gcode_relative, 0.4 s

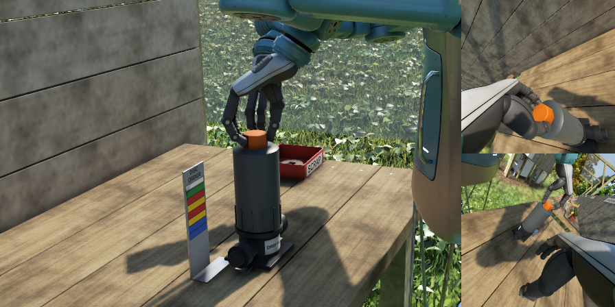R 422 -248 176, 0 0 -100, 25 97 0, 69, tips 15 4 125, 21 88 125, 4 89 125. L 410 2 220, 0 0 -100, -96 -29 0, 33, tips 15 -23 124, 21 -72 125, 3 -70 125. Base. Camera 264 1024 509, 17 -94 -30, -98 -17 -5

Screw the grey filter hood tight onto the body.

T1 G91 G1 X0.0 Y0.0 Z0.0 A0.0 B0.0 C0.0 S69.4
T2 G91 G1 X0.0 Y-0.7 Z-1.5 A0.2 B0.0 C-43.7 S18.1
